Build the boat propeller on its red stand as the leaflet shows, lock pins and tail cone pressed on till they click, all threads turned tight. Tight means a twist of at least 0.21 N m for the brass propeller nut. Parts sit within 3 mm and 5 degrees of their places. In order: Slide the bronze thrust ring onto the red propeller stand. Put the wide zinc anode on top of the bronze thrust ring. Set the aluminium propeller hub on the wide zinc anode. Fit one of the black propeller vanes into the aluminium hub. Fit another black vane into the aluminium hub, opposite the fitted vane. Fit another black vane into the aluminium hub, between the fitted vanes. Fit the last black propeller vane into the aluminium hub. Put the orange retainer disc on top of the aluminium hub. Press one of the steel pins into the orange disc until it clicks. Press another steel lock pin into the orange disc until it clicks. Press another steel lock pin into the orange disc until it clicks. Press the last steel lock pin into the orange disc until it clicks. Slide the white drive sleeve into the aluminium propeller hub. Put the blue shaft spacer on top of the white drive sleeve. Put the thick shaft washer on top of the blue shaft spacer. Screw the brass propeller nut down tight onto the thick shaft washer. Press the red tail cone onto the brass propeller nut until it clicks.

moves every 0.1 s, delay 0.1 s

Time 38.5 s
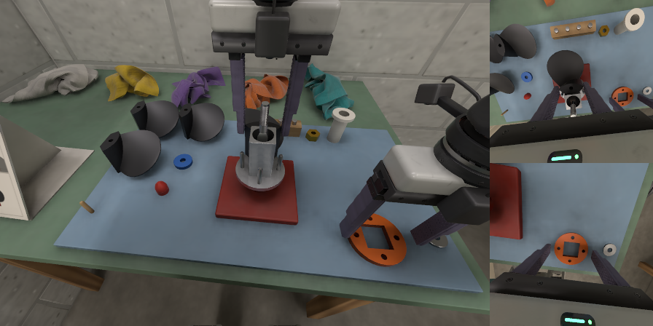C548 R555582281500600500599500489104e624507253 L507554315500600502600500490061e446475272 E500548

hold
hold
L500500500501500500511
hold
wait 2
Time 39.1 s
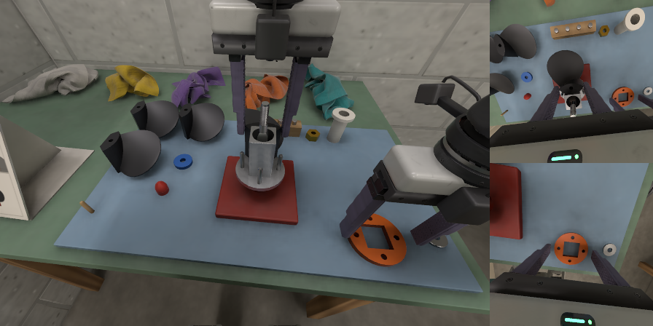C548 R555582281500600500599500489104e624507253 L507554315500600503600500490061e446475271 E500548

hold
hold
L500498500
L500490500e503497496
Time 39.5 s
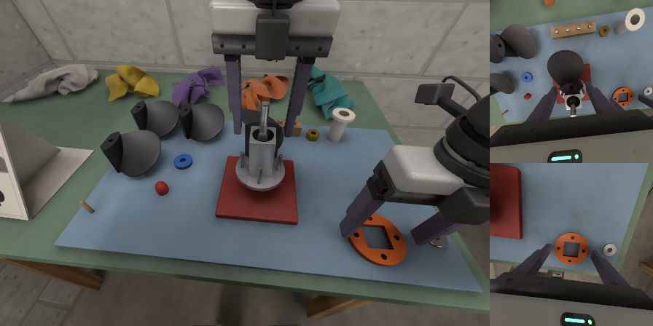C548 R555582281500600500599500489104e624507253 L507554315500600503600500490072e446475271 E500548

L498481501500498500500
L485477508499490500500e490499499
L469480517499482500500e480502504
L457493524499476500500e472506509
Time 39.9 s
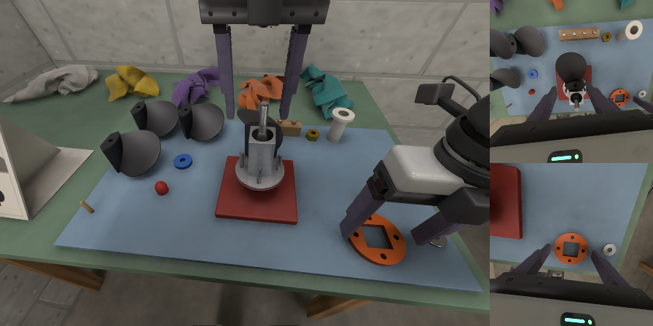C548 R555581281500600500599500489104e624507253 L500545319500600502600500505072e441474271 E500548

L452505527500472500500e468510512
L451511528500470501500e467514514
L450511527499470501500e467517514
L450510527500470500500e469518513
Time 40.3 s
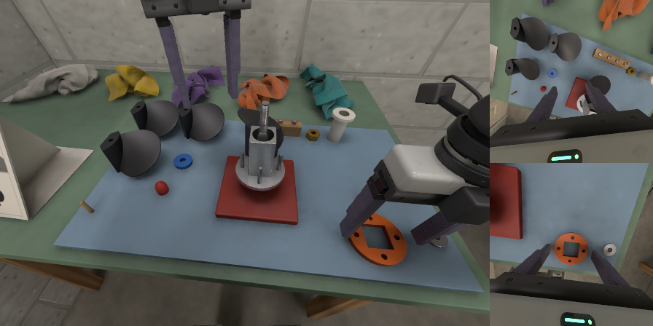C548 R555581281500600500599500489104e624507253 L481548330499600501590500543072e431478275 E500548

L450511528500470500500e472519511
L451511528500471501500e475520511
L451511528500471501500e480518509
L451510528500471500500e483519509
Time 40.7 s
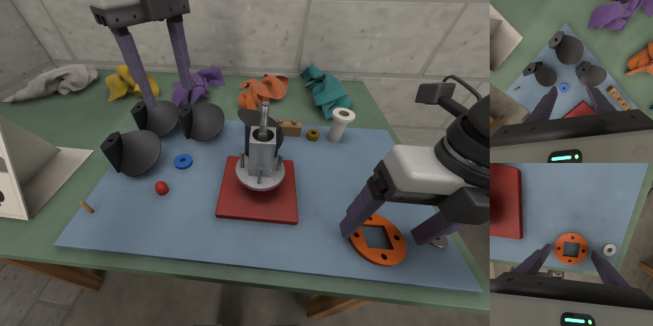C548 R555582281500600500599500489104e624507253 L457553344499600500558500582072e415489281 E500548

L451510527500471500500e486519509
L453512527500472501500e489521509
L458514524500475501500e492521510
L472519516501483500500
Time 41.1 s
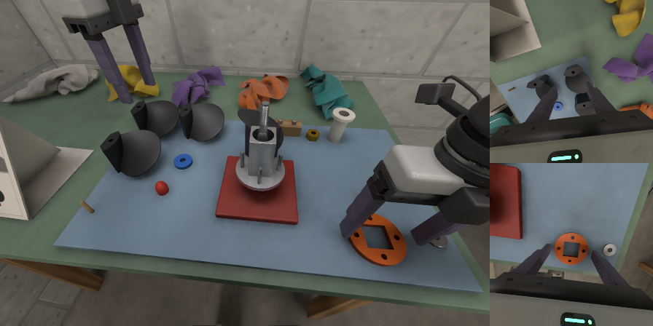C548 R555582281500600500599500489104e624507253 L436559355500600499519501598072e410498286 E500548

L487523507501492500500
L496517503
L500510501500500501500
L501504500
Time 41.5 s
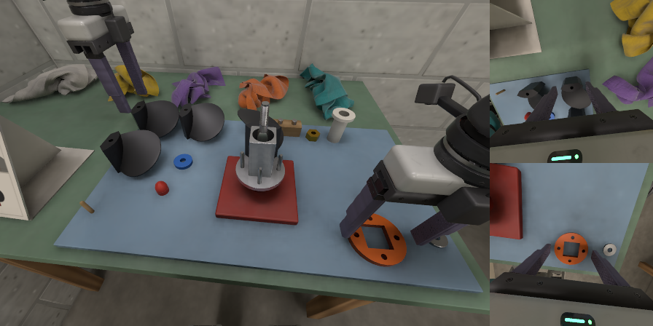C548 R555582281500600500599500489104e624507253 L433566357500600500512500599072e408501287 E500548

L500502500
L500500500
L500500500
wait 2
L500506500
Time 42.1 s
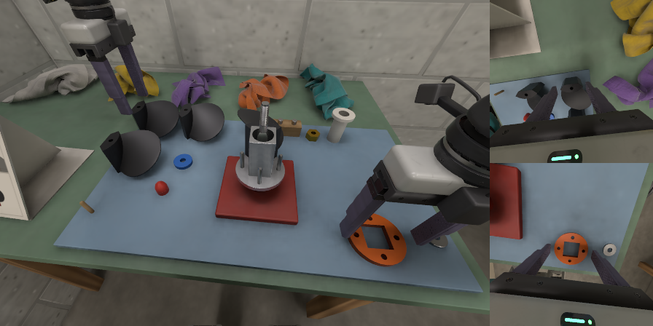C548 R555582281500600500599500489104e624507253 L433566357499600500512500599072e408501287 E500548

L501511499500499499500
L501511499
L500507500
hold
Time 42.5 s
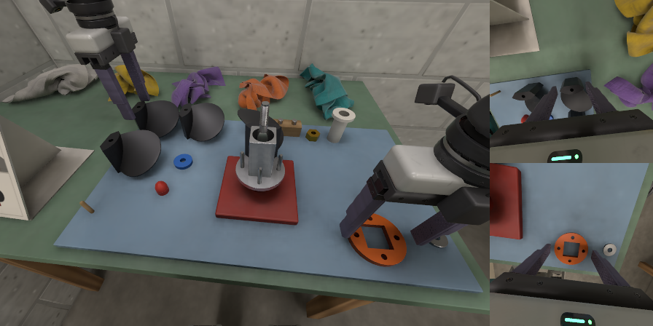C548 R555582281500600500599500489104e624507253 L433570357500600500511500599072e407503287 E500548

hold
L500500500500500500460
L500500500500500500460
L500500500500500500460
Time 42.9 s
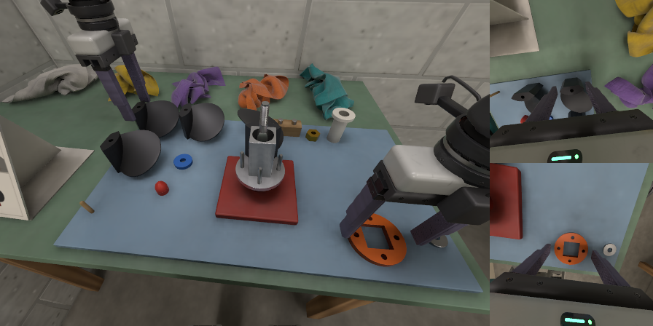C548 R555582281500600500599500489104e624507253 L433571357500600500511500599069e407503287 E500548

L500500500500500500460
L500500500500500500490
L500500500500500500490
L500500500500500500490
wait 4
L500491500
L500481500
L501474500
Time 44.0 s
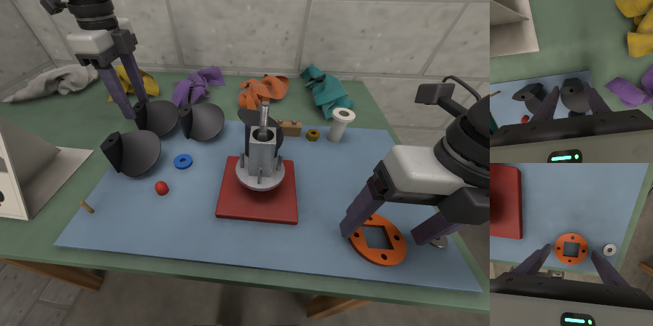C548 R555582281500600500599500489104e624507253 L433569357500600500511500599061e407502287 E500548

L501472499
L503472498500502500500
L506473494500504500500
L514475484500509500500
